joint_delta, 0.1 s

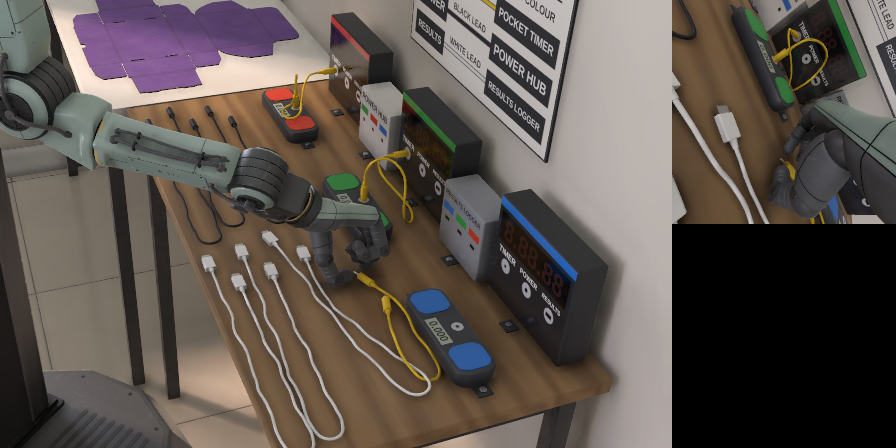R joints -12 0 84 34 -47 -80, 560 188 783, 39 -5 -92, 34 93 10, 10, tips 22 35 129, 23 76 131, 8 52 88, -14 49 78. Torso joints 755. Base. Camera 1005 -902 1702, -34 75 -57, 90 43 4

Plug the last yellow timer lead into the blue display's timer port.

R504499527491472521501t500501500i500500500m500501502r500500501 B500500500
